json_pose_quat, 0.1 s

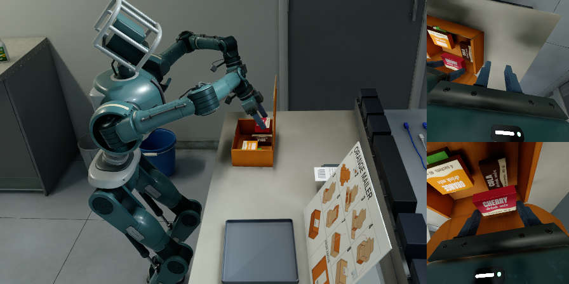R 514 89 110, 47 -1 -88, 3 100 1, 78. L 420 263 142, 25 -26 -93, 9 97 -24, 30. Base. Camera 596 -1465 1001, -15 83 -53, 99 13 -9
{"right": {"position": [0.514, 0.089, 0.110], "rotation": [0.242, 0.014, 0.970, -0.001], "gripper": 0.078}, "left": {"position": [0.420, 0.263, 0.142], "rotation": [0.130, 0.029, 0.983, -0.127], "gripper": 0.030}, "base": [0.000, 0.000, 0.000]}

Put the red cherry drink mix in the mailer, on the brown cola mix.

{"right": {"position": [0.515, 0.089, 0.084], "gripper": 0.075}}
